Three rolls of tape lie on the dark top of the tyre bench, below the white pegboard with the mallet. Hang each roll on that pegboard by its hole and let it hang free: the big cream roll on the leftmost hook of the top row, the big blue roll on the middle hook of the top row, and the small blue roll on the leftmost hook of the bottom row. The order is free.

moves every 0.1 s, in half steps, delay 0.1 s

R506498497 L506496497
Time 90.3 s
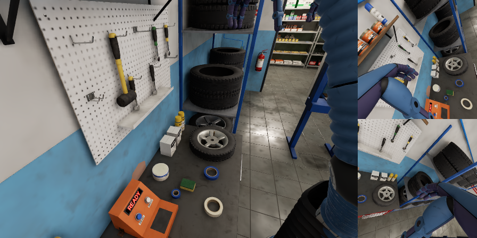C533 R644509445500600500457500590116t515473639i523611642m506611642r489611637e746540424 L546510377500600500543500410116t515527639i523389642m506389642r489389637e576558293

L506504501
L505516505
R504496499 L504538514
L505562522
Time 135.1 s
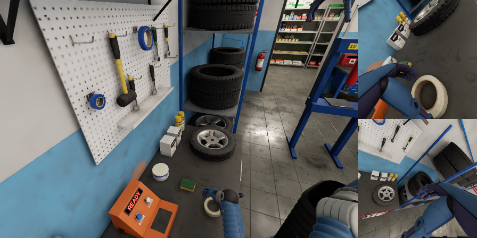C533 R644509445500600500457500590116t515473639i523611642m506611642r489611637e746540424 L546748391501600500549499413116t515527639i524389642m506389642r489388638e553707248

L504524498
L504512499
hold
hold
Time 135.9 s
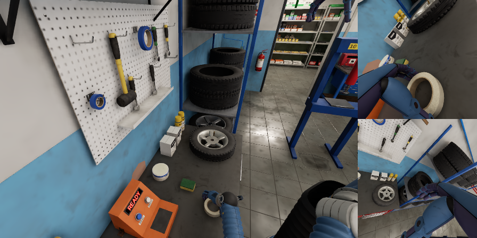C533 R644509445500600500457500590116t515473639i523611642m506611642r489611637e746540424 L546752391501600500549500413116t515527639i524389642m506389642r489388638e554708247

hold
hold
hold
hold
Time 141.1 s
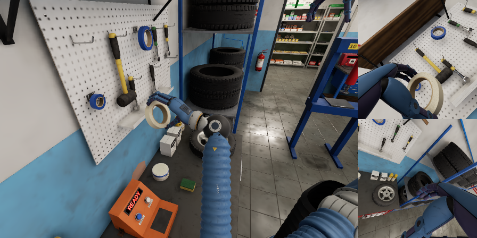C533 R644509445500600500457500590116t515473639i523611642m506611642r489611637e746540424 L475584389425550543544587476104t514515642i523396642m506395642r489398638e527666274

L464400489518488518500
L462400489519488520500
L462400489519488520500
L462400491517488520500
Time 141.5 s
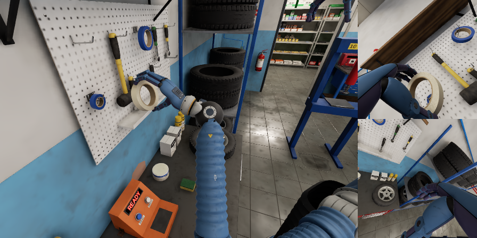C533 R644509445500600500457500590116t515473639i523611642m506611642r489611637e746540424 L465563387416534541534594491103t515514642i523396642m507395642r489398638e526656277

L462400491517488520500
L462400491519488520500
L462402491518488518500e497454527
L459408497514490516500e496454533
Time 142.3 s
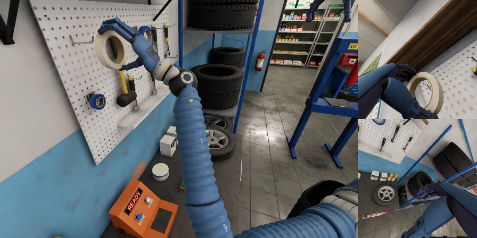C533 R644509445500600500457500590116t515473639i523611642m506611642r489611637e746540424 L444525386406509534514598513103t515514642i523396642m507395642r489398638e525632289

L477472507
L490484503
hold
hold
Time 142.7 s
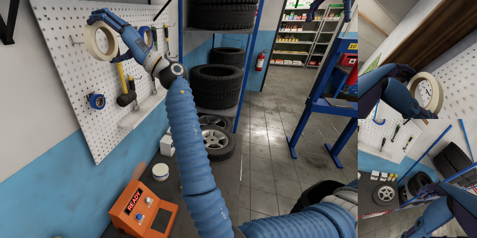C533 R644509445500600500457500590116t515473639i523611642m506611642r489611637e746540424 L439521388406507533513598514103t515514642i523396642m507395642r489398638e526626293

hold
hold
hold
hold
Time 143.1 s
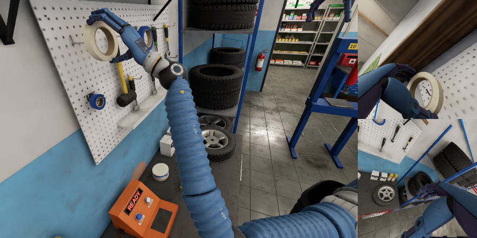C533 R644509445500600500457500590116t515473639i523611642m506611642r489611637e746540424 L439521388406507533513598514103t515514642i523396642m507395642r489398638e526626293

L508494497
hold
Lt500485502i498513502m500507501r501504501
hold
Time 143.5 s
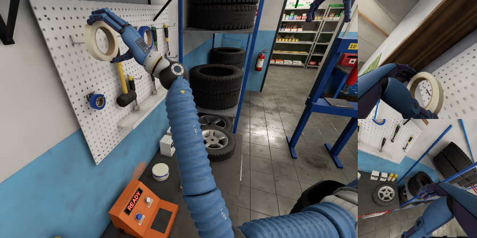C533 R644509445500600500457500590116t515473639i523611642m506611642r489611637e746540424 L439521388406507533513598514103t515514642i523395642m507395642r489398638e526626292

L502496500
L492498503
L481498509r501503500
L464500515
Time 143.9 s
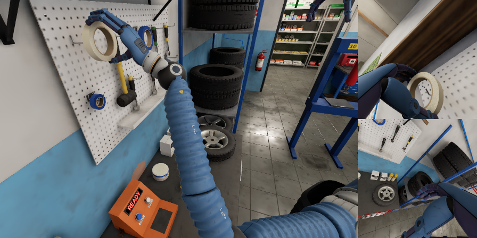C533 R644509445500600500457500590116t515473639i523611642m506611642r489611637e746540424 L437521388406507533513598514103t515514642i523395642m506395642r489398638e526626293

L452502520
L450510521
L458518516500498502500
L471524510
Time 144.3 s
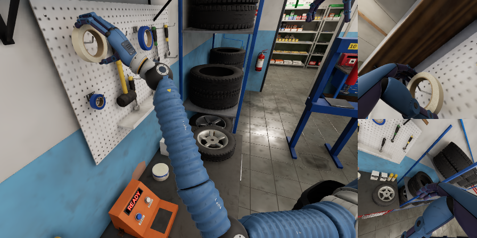C533 R644509445500600500457500590116t515473639i523611642m506611642r489611637e746540424 L426524393406507533513598514103t515514642i523395642m506395642r490398638e525623297

L484526504
L492526503500500502500
L498520500
L502510500
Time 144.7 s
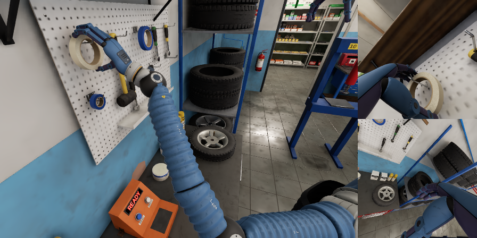C533 R644509445500600500457500590116t515473639i523611642m506611642r489611637e746540424 L422530394406506533511598514103t515514642i523395642m506395642r490398638e525626297

L504500499
hold
hold
Lt500489502i498510501m501505500r500503500
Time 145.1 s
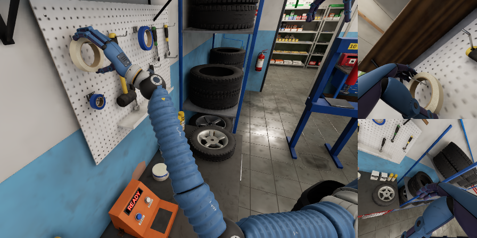C533 R644509445500600500457500590116t515473639i523611642m506611642r489611637e746540424 L422531394406506533511598514103t515514642i523395642m506395642r490397638e524627297

L506494497t500496501i499503501m500502500r500501500
L508494497t500501500i500499500m500499500r500499500
L510496497
L510496497t500500501i500499500m500499500r500499500
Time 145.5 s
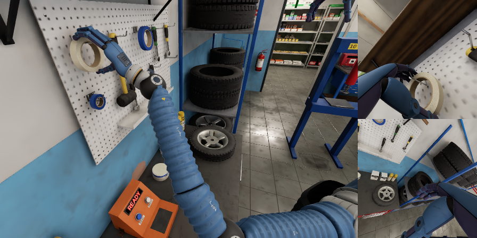C533 R644509445500600500457500590116t515473639i523611642m506611642r489611637e746540424 L422531394406506533511598514107t515516642i523394642m506394642r489397638e524627297

L509494495i500499500m500499500r500499500
L519494493t500502500i500497500m500497500r500497500
L533496488t500508497i500496500m500496500r500493500
L556496481t500510496i500497500
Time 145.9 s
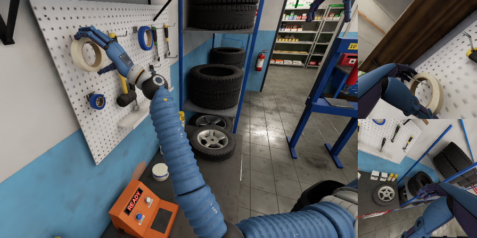C533 R644509445500600500457500590116t515473639i523611642m506611642r489611637e746540424 L424531393406506533511598514112t515518642i523391642m506391642r489394638e524627296

L575500472t500507497
L591512468t500503499
L596526465
L595538468
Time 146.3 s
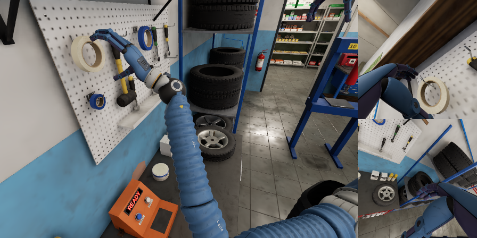C533 R644509445500600500457500590116t515473639i523611642m506611642r489611637e746540424 L440534387406506533511598515116t515527639i523389642m506389642r489389638e525634289

L591546468
L583548471
L573542474
L554530483
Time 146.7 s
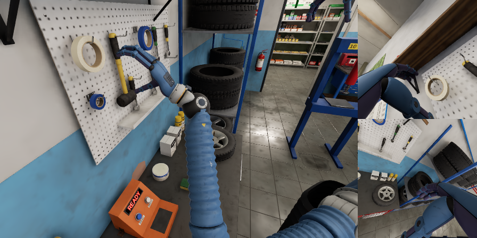C533 R644509445500600500457500590116t515473639i523611642m506611642r489611637e746540424 L458544381406506533511598515116t515527639i523389642m506389642r489389638e525648281

L537516489
L519504493
hold
hold
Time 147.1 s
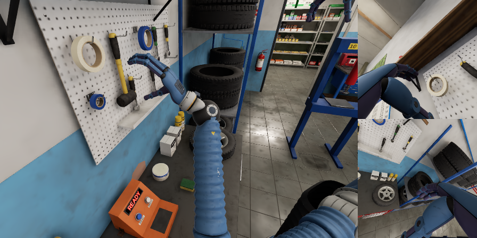C533 R644509445500600500457500590116t515473639i523611642m506611642r489611637e746540424 L464548379406506533511598514116t515527639i523389642m506389642r489389638e525654278

hold
hold
hold
hold
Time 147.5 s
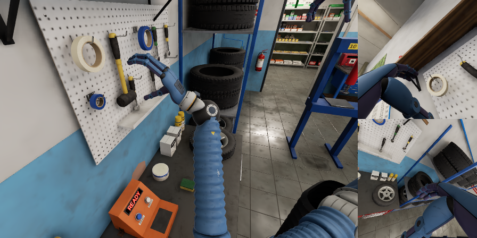C533 R644509445500600500457500590116t515473639i523611642m506611642r489611637e746540424 L464548379406506533511598514116t515527639i523389642m506389642r489389638e525654278

hold
hold
hold
hold
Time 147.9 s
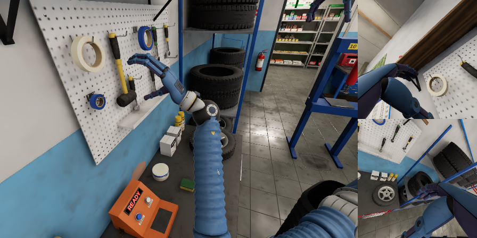C533 R644509445500600500457500590116t515473639i523611642m506611642r489611637e746540424 L464548379406506533511598514116t515527639i523389642m506389642r489389638e525654278

hold
hold
hold
hold
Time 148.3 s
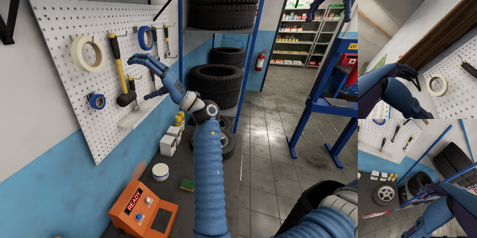C533 R644509445500600500457500590116t515473639i523611642m506611642r489611637e746540424 L464548379406506533511598514116t515527639i523389642m506389642r489389638e525654278

hold
hold
hold
hold
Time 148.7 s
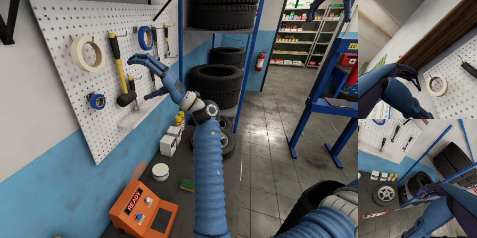C533 R644509445500600500457500590116t515473639i523611642m506611642r489611637e746540424 L464548379406506533511598514116t515527639i523389642m506389642r489389638e525654278

done
